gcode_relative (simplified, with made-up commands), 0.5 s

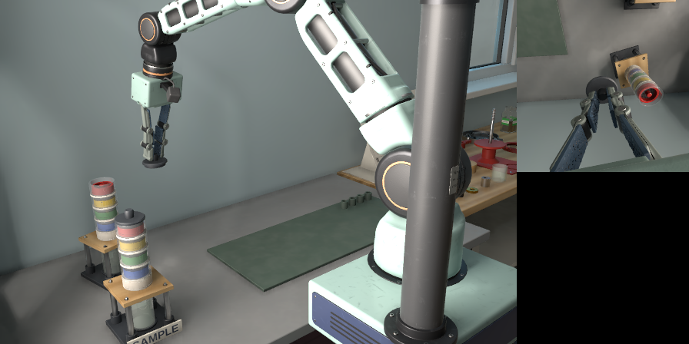R 661 137 1087, 23 4 -97, -22 98 -1, 17. Base. Camera -412 620 1436, 76 -55 -34, -60 -80 -3

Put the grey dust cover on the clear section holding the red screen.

G91 G1 X42.4 Y97.4 Z-3.1 A0.1 B0.0 C1.2 S13.3
